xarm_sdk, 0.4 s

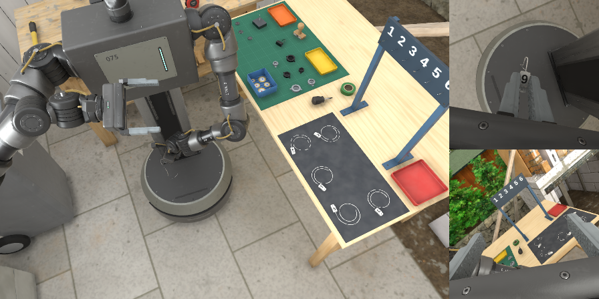R 376 27 1288, 20 97 -11, 90 -23 -36, 110. L 99 -56 559, -23 -39 -89, -86 50 0, 12. Camera 907 96 1916, -49 8 -87, 29 96 -7
right.set_servo_cartesian([376.2, 27.0, 1288.1, -107.0, -67.9, 4.0])
right.set_gripper_position(850)
left.set_servo_cartesian([98.6, -55.9, 559.2, -180.0, -26.7, -120.2])
left.set_gripper_position(94)

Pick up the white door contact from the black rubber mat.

right.set_servo_cartesian([376.1, 27.1, 1288.2, -107.0, -67.9, 4.0])
left.set_servo_cartesian([86.8, -55.6, 475.9, -179.8, -26.8, -120.1])
left.set_gripper_position(2)
